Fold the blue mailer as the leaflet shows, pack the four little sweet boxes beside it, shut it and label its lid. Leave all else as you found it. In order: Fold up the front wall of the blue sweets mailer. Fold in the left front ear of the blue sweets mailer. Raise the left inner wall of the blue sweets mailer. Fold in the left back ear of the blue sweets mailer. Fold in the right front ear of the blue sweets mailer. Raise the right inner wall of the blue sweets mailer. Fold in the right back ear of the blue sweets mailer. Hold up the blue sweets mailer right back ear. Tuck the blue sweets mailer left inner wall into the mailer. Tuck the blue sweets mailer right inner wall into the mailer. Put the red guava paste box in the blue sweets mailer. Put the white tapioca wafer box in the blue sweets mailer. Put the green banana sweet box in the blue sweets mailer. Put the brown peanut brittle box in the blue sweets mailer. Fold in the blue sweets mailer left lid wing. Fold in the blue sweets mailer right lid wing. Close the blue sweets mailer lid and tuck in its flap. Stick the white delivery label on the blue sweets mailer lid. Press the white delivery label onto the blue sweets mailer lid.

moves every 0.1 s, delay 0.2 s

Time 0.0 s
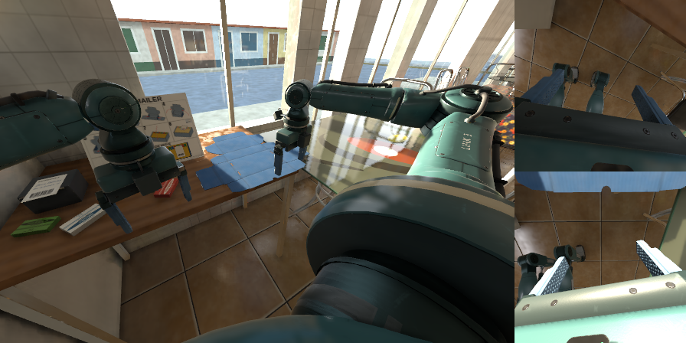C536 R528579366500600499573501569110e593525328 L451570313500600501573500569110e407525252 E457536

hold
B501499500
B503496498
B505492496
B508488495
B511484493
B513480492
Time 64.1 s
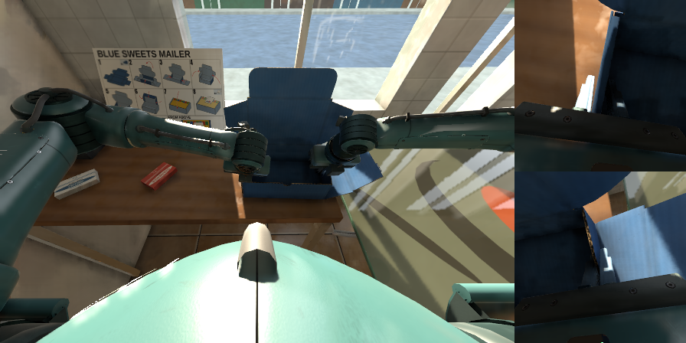C548 R550601341499592539600501501002e616528291 L493600342492586551599510498019e423539313 E500549

R500487493 L503501501502500493500
R499470489498500500538 L503502501502501497500
R499454490495500502500e505478489
R502451494491501504540e505477488
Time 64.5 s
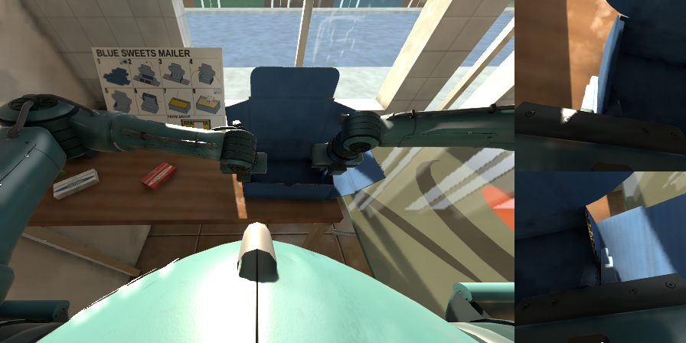C548 R550595338500593537600500500014e617526289 L494599341501586552600500497009e419541311 E500549

R506452497489502505537
R511457496488501506500
R521468495488499509500
R532480494488498512500
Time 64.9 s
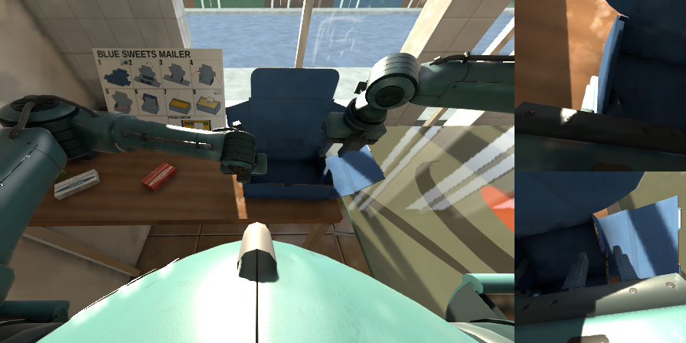C548 R553575336494597524600507498050e620519283 L494600341501586552600500497009e419541311 E500549

R539488495489498514500
R541493496490499514500
R545500498492499514500
R547508499494499514500
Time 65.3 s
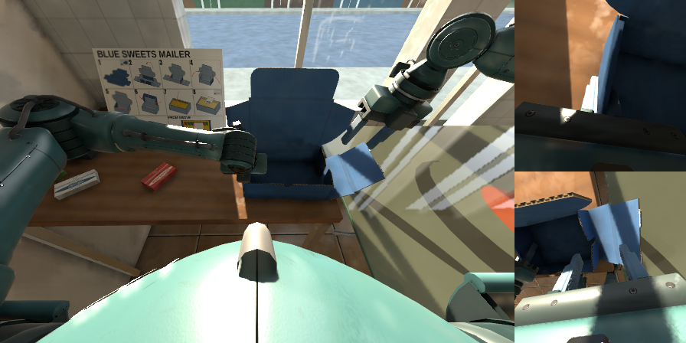C548 R567568334474596508597526498060e628524271 L494600341501586552600500497009e419541311 E500549

R546516500496499513500
R544522500497500511500
R541528499499500510500
R535532499500500508500
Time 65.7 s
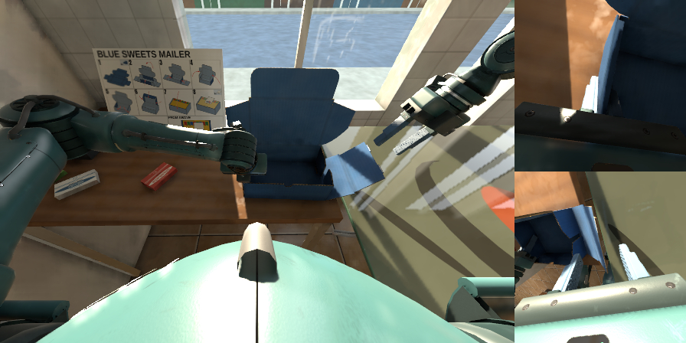C548 R587573334455589501589545497060e633531262 L494600341501586552600500497009e419541311 E500549

R514531499500500505500e501504494
R492529501500500503500
R481527501501500502500
R481526501500500502500
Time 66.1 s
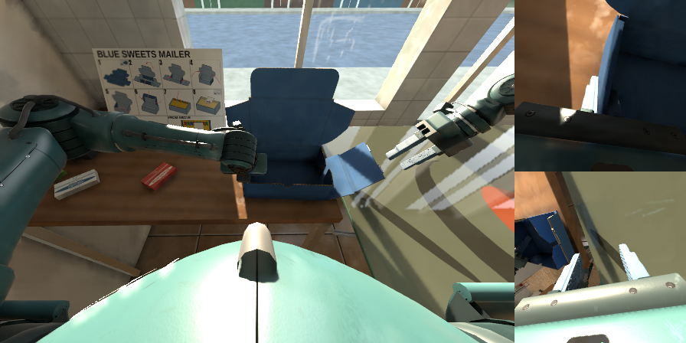C548 R593586334447585501585553497060e634534259 L494600341501586552600500497009e419541311 E500549

R488516501
hold
R500501500
hold
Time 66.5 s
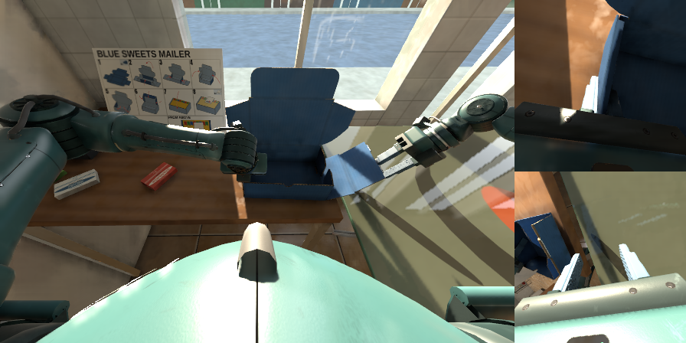C548 R588593334445584501584555497060e634535261 L494600341501586552600500497009e419541311 E500549

hold
hold
R500500500
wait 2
R489484499501500499500
R476468499501500498500
R467465500500500497500
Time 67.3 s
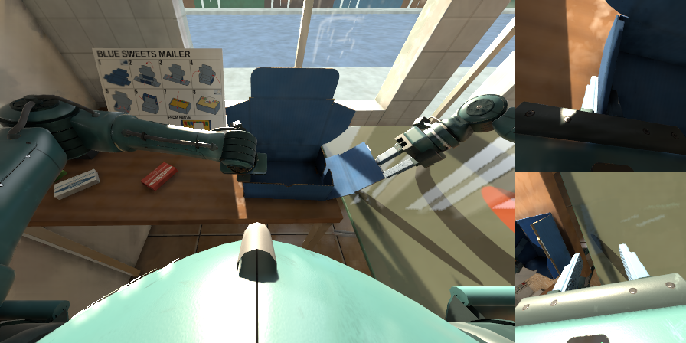C548 R586591333446584502584554497060e634535260 L494600341501586552600500497009e419541311 E500549

R463472501500500496500
R458480502502500495500
R453486503504500495500e491486520
R453495504507501494500
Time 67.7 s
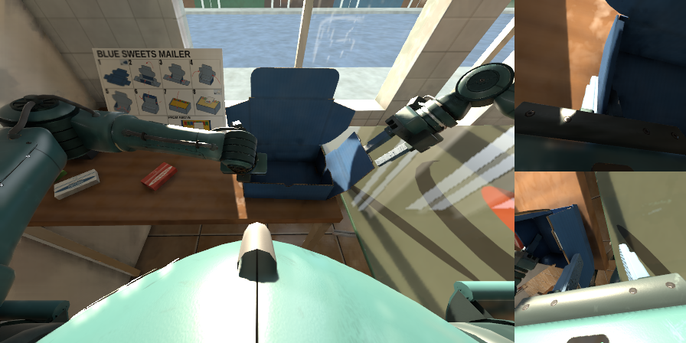C548 R571578333451587503587549498060e632531265 L494600341501586552600500497009e419541311 E500549

R457502504510501492500
R465509503512501491500
R474513503513501491500
R483514502513501492500
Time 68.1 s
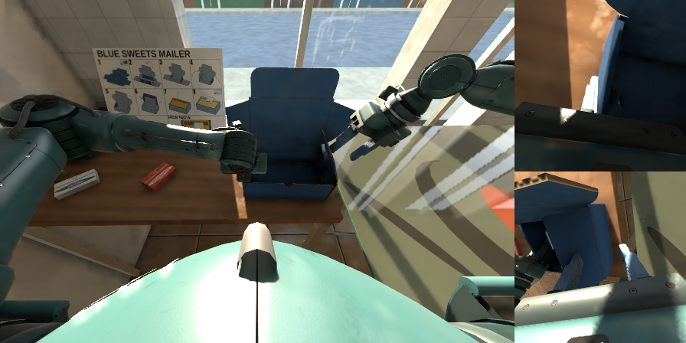C548 R553578335462591516592538502060e628526273 L494600341501586552600500497009e419541311 E500549

R490514501512501493500
R495514500510502494500
R498513500508501495500
R500509500505500497500
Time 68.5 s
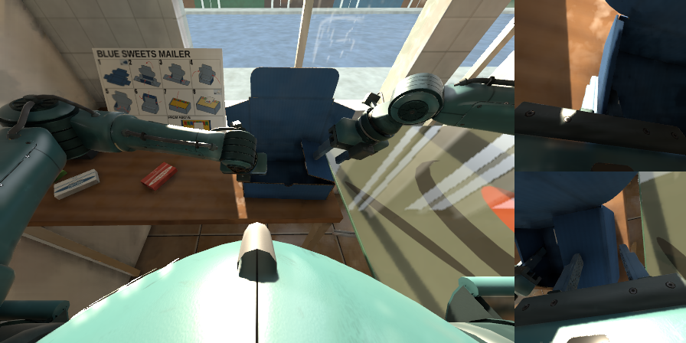C548 R548584335473590533596527505060e626526276 L494600341501586552600500497009e419541311 E500549

R501505500
hold
hold
hold
